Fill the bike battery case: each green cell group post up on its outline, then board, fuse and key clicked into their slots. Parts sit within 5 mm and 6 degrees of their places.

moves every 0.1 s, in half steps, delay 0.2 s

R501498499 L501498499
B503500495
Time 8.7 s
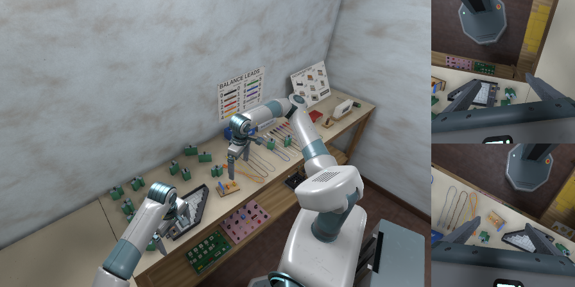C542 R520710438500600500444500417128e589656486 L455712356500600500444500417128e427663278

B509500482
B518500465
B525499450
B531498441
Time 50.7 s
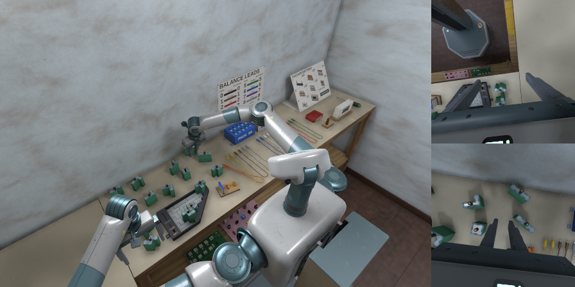C542 R457743505483596523580500560030e552662483 L427712346500600500420500440128e409674269

R478516597516500512500
R485522560512500508500
R494518527
hold
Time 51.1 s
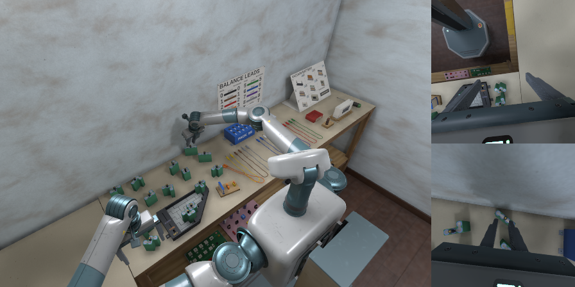C542 R452745529475591533580500560030e549669483 L427712346500600500420500440128e409674269

hold
R503498500
hold
hold
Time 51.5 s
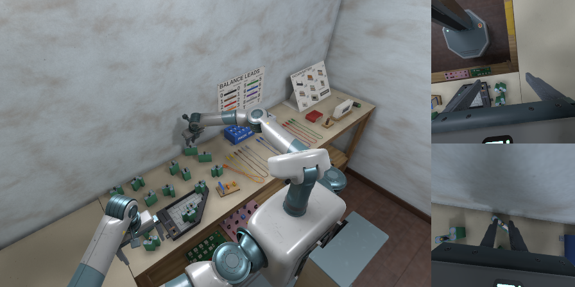C542 R451747532474590535580500560030e549671483 L427712346500600500420500440128e409674269

R501518499
R501538499
R501542499
R503530500500500500470
R503512500
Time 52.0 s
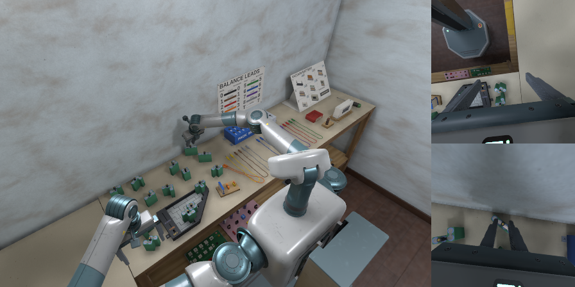C542 R450751532474590535580500560030e548673482 L427712346500600500420500440128e409674269

hold
R503500497
hold
hold
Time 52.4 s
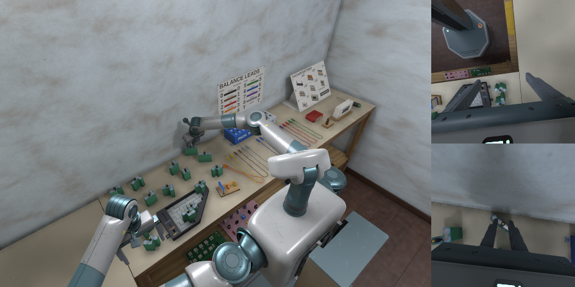C542 R450754532474590535580500560030e548675482 L427712346500600500420500441128e409674269

hold
R503498500
R503494500
R503474500
R504446498e500470497
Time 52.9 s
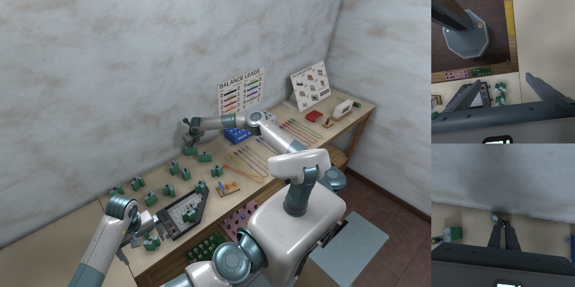C542 R450754532474590535580500560011e548675482 L427712346500600500420500440128e409674269

R503406497e504448496
R504378490500498500500e505434494
R502376460500494500500e510428495
R498392426500490500500e515428495
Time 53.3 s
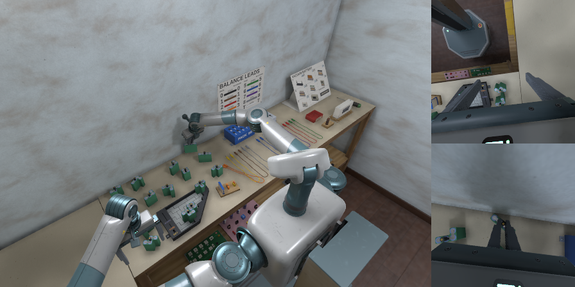C542 R450745532474590535580500560011e548671482 L427712346500600500420500441128e409674269

R492428383500484500500
R490462353500478500500
R487486329500474500500
R487496321499472501500
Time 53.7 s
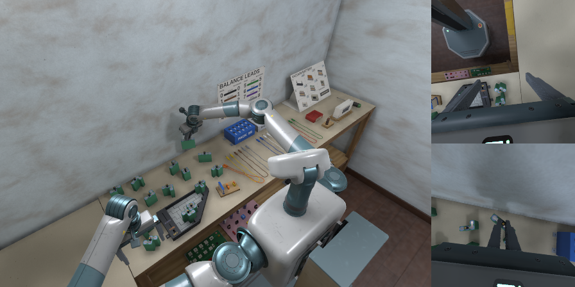C542 R449728519471590534576500565011e552658482 L427712346500600500420500440128e409674269

R487498318497472500500
R487498318497472500500e474474478
R487500318499472499500e464474471
R486498317500472500500e455478466
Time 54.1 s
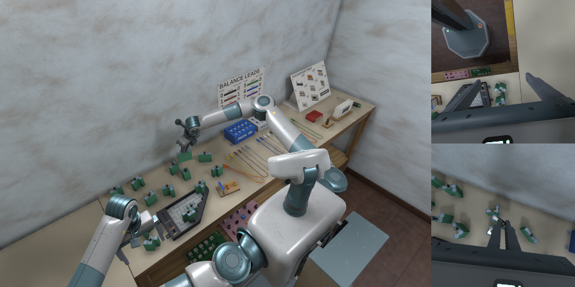C542 R446727489466590529564500577011e553652481 L427712346500600500420500440128e409674269

R487500318500472500500e446484461
R486498322500474500500e445484456
R489498339497476500500e445486456
R493498362497478500500
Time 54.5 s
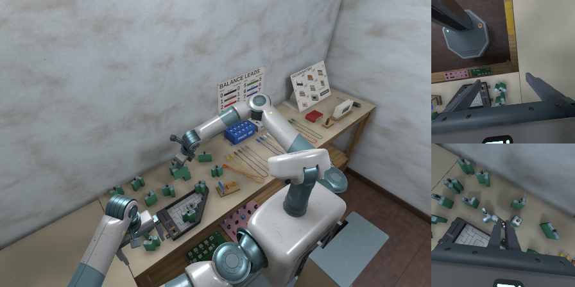C542 R443728458462590523551499586011e546647476 L427712346500600500420500441128e409674269

R497506404
R500514445500492500500
R501526476500496500500
R501530493
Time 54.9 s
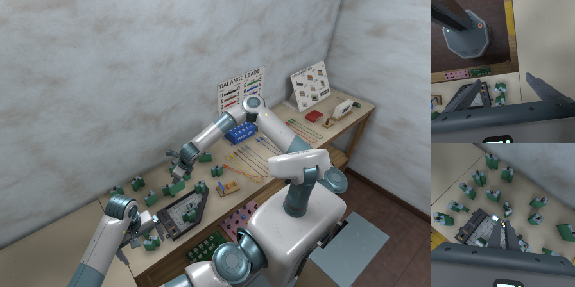C542 R441728437460590518541500591011e538645469 L427712346500600500420500441128e409674269

R501524499
R503512500
hold
hold
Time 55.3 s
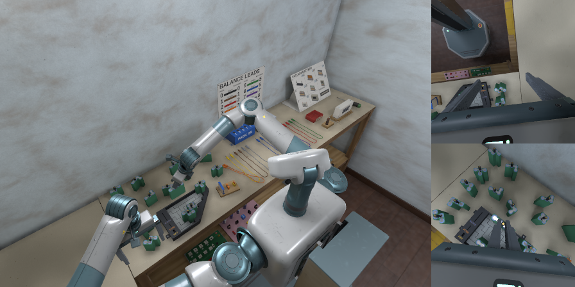C542 R441733435460590518540500592011e536648468 L427712346500600500420500441128e409674269

hold
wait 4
R504508498
R506522500
R504542498
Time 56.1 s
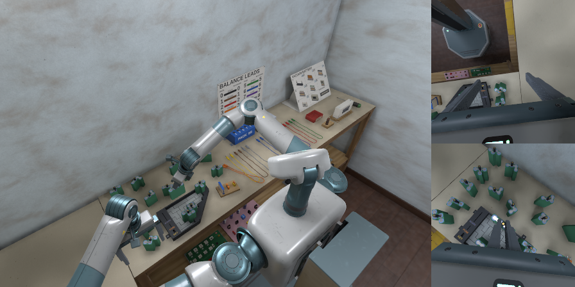C542 R441734435460590518540500592011e536648468 L427712346500600500420500440128e409674269

R504556498
R503566500
R504570498e480546498
R503562500e481540496
